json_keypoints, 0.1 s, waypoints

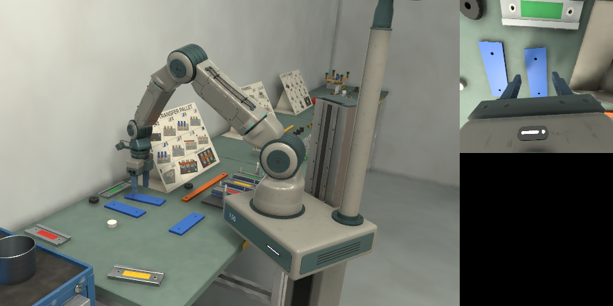R 302 -482 47, 0 0 -100, -78 -63 0, 65. Base. Camera 806 856 691, -52 -79 -33, -85 53 7
{"arm": {"points": [302.6, -482.4, 166.9, 335.1, -455.3, 46.8, 269.3, -508.6, 46.9]}, "base": [0.0, 0.0, 0.000]}

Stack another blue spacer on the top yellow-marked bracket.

{"arm": {"points": [302.6, -482.5, 151.1, 335.1, -455.5, 31.1, 269.3, -508.8, 31.1]}, "base": [1.0, 0.0, 0.000]}
